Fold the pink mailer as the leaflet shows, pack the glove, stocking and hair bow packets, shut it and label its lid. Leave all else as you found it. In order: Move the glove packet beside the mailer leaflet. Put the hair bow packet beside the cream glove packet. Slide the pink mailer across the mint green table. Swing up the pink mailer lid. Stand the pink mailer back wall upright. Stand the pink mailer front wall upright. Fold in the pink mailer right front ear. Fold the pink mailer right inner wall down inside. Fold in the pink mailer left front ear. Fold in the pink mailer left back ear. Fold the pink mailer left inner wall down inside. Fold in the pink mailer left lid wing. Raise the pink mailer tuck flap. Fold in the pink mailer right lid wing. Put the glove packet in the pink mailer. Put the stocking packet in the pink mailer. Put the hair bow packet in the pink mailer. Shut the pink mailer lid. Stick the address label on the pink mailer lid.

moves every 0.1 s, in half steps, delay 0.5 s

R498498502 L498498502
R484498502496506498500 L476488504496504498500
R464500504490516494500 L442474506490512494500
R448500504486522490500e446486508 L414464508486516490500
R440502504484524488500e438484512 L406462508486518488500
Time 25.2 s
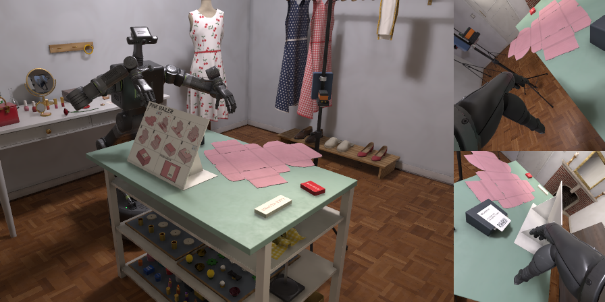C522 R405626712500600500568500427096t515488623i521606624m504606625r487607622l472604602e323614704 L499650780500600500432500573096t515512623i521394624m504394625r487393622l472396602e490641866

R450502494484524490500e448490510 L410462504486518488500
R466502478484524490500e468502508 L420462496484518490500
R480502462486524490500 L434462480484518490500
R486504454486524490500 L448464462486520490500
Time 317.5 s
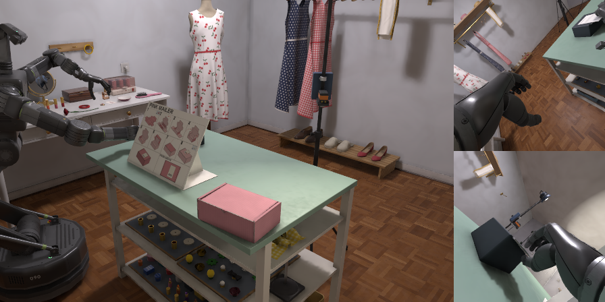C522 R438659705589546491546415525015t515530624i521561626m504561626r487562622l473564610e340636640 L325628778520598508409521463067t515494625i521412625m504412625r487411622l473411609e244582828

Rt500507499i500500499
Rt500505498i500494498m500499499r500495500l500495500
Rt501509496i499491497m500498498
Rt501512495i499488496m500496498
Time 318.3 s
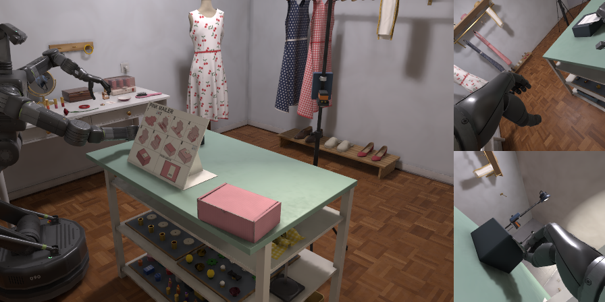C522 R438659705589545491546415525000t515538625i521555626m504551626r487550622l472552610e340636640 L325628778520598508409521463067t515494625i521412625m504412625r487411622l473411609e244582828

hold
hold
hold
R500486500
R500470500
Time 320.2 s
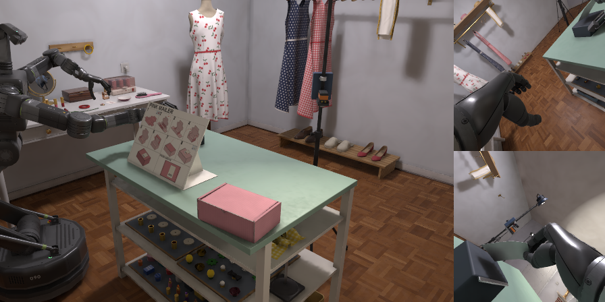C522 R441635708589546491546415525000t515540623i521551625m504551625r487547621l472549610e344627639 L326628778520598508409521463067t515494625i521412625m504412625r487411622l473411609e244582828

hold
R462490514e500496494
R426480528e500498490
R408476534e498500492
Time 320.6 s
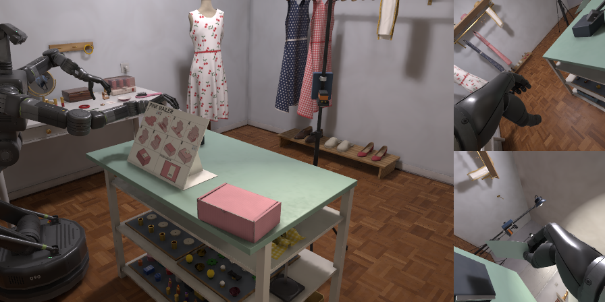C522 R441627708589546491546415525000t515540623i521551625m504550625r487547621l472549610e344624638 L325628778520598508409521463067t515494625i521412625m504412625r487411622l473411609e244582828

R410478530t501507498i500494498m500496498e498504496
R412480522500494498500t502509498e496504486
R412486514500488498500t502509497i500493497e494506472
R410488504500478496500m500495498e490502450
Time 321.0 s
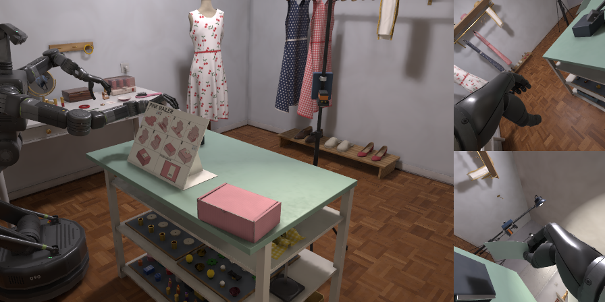C522 R439627708589546491546415525000t515540623i521551625m504550625r487547621l472549610e344623637 L326628778520598508409521463067t515494625i521412625m504412625r487411622l473411609e244582828

R406488498502468494500t501509497e484502434
R406490488502464492500e478500422
R406492484502464494500e474496420
R410494484500464494500e472494424
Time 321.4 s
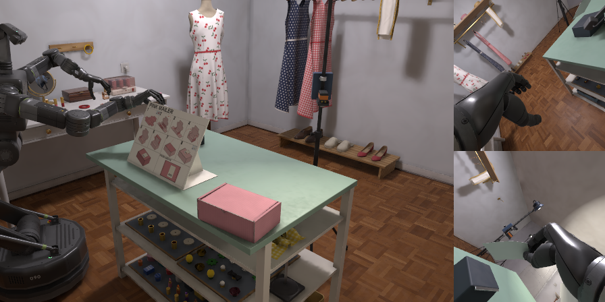C522 R421623715589545493545415526000t515540624i521551625m504550625r487547621l472549610e344624635 L325628778520598508409521463067t515494625i521412625m504412625r487411622l473411609e244582828

R414494484500464492500e468492426
R414496486502464492500e466492428
R420494486502466494500
R448496490500476496500
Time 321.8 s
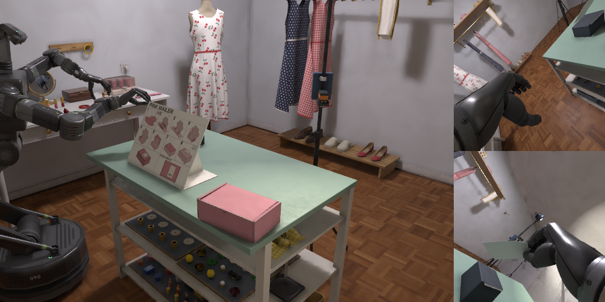C522 R402621716590541510536413533000t515540624i522551625m504550625r487547621l472549610e341624623 L325628778520598508409521463067t515494625i521412625m504412625r487411622l473411609e244582828

R480496496
Rt501508498i499494498
Rt501506499i499495499
Rt501506498i499495498
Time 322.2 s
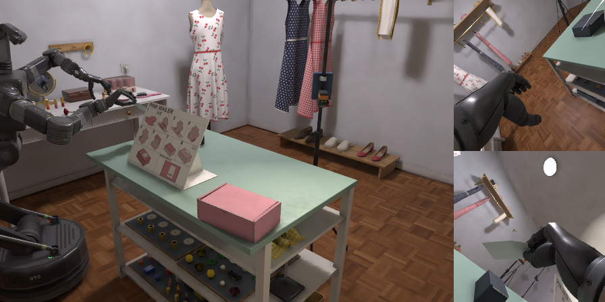C522 R384620713587537532522411540000t515540624i522551625m504550625r487547621l472549610e335623608 L326628778520598508409521463067t515494625i521412625m504412625r487411622l473411609e244582828

Rm500496498
hold
B499498500
B494492501
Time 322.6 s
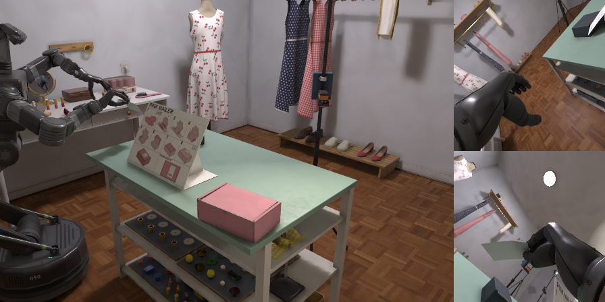C522 R378619713584535541517411542000t515540624i522551625m504550625r487547621l472549610e332622602 L325628778520598508409521463067t515494625i521412625m504412625r487411622l473411609e244582828

B488483502
B482474503
R496496488502500500500 B477467503
B472460504
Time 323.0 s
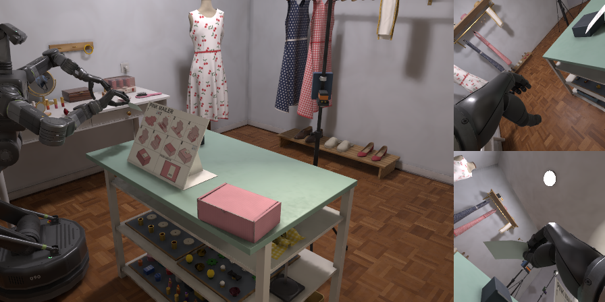C522 R378619713584535541517411542000t515539624i521551625m503550625r487547621l472549610e332622603 L326628778520598508409521463067t515494625i521412625m504412625r487411622l473411609e244582828

B468455505
B465450505
B463447505
B463446506
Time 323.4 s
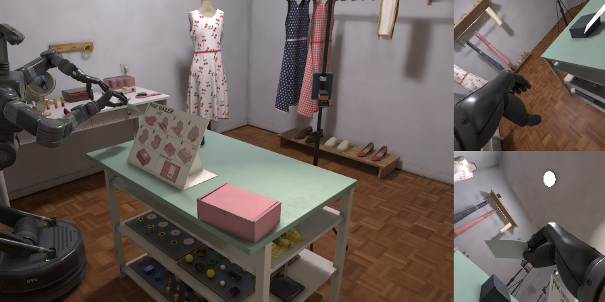C522 R376619707584535542516411543000t515539624i521551625m503549625r487547621l472549610e330622595 L323628772520598508410521463067t515494625i521412625m504412625r487411622l473411609e241582820

B462445506
B464448505
B465450505
B468454505
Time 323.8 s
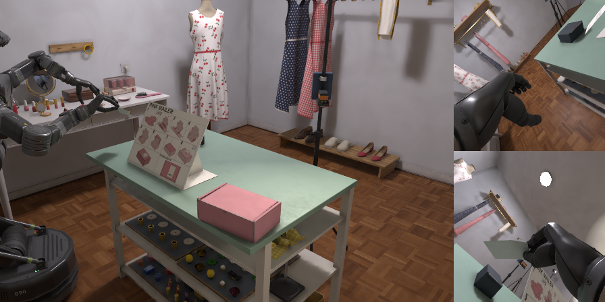C522 R370619685583535543516411542000t515539624i521551625m503549625r487547621l472549610e326622573 L317628749520598508410521462067t515494625i521412625m504412625r487411622l473411609e234582797

B472461504
B476467503
B482475503
B488482502
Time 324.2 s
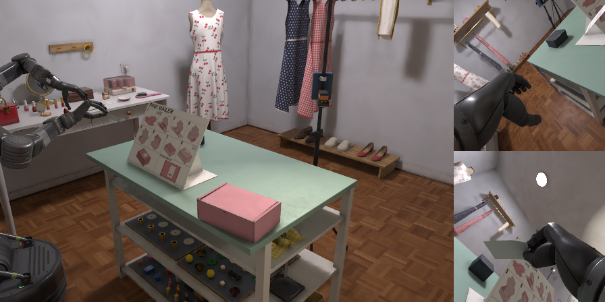C522 R364619658582535545515411542000t515539624i521551625m503549625r487547621l472549610e322622547 L310628722519598509411521460067t515494625i521412625m504412625r487411622l473411609e227582768

B494492501
B499497499
B504495498
Rt500506498 B509489496
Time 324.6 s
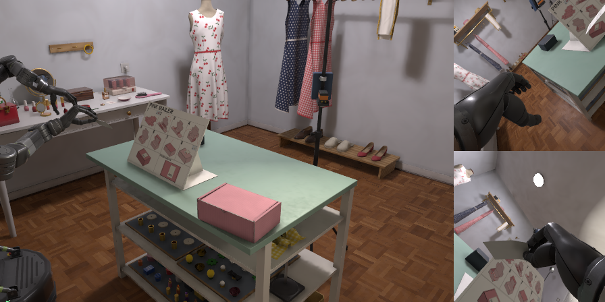C522 R360619638582535546515411543000t515539624i521551625m503549625r487547621l472549610e319622527 L304627701519598509411521459067t515494625i521412625m504412625r487411622l473411609e221582747

B513483494
B516478491
B519473489
B523469487
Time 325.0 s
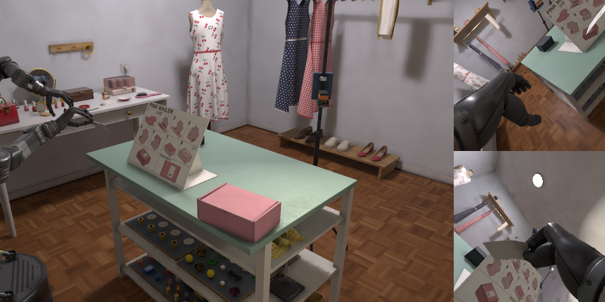C522 R359619633582535546515411543000t515539624i521551625m503549625r487547621l472549610e319622521 L303628695519598509411521459067t515494625i521412625m504412625r487411622l473411609e219582741

B527464486
R502500498 B529460484
B532457483
B534453481
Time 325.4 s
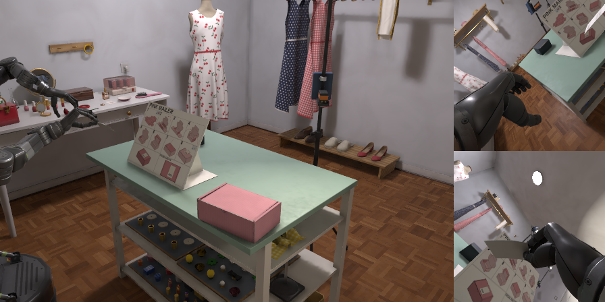C522 R367619627582535544515411543000t515539624i521551625m503549625r487547621l472549610e324622515 L312628690520598508411521460067t515494625i521412625m504412625r487411622l473411609e230582737

B537449480
B538447479
B540445478
B541443477
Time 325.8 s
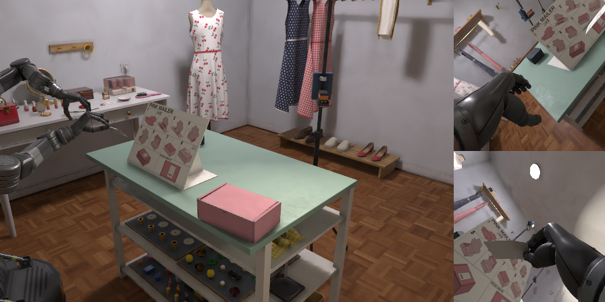C522 R384619611584535541517411542000t515539624i521551625m503549625r487547621l472549610e337622501 L333628677520598507409521464067t515494625i521412625m504412625r487411622l473411609e252582727

B542442477
B542442477
Rm501496497 B542442477
B542443477
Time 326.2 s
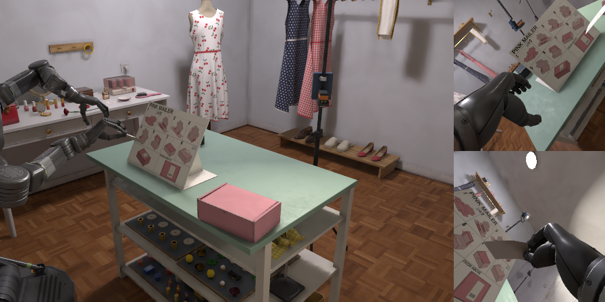C522 R407619588587535535520411541000t515539624i521551625m503549625r487547621l472549610e354622481 L360628657520598506407521470067t515494625i521412625m504412625r487411622l473411609e282582711

B541444477
B539445478
B538446479
B537449480
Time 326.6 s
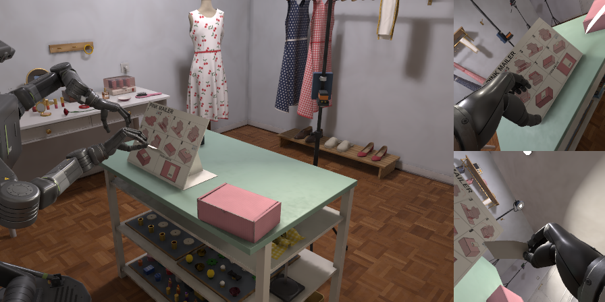C522 R433619558589535529523411539000t515539624i521551625m503549625r487547621l472549610e372622456 L391628631520598505405521477067t515494625i521412625m504412625r487411622l473411609e317582691

B535452480
B533456482
B530460484
B527464486
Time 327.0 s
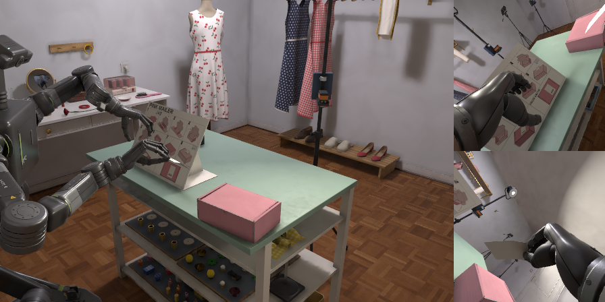C522 R456619528591535523525411538000t515539624i521551625m504549624r487547621l472549610e387622430 L419628603521598504404521483067t515494625i521412625m504412625r487411622l473411609e349582669

B523467487
B520473489
B517478491
B513483493
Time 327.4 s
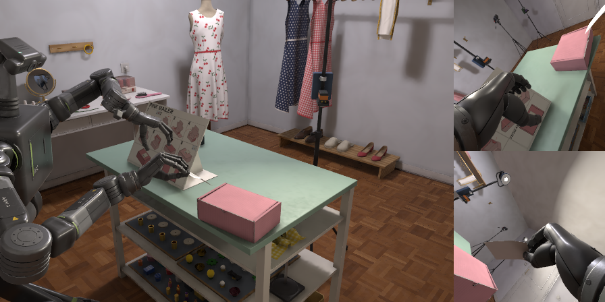C522 R474620501592536518528411536000t515539624i521551625m504549624r487547621l472549610e399622407 L441628578521598503403521489067t515494625i521412625m504412625r487411622l473411609e375582648

B508488495
B504494497
hold
hold
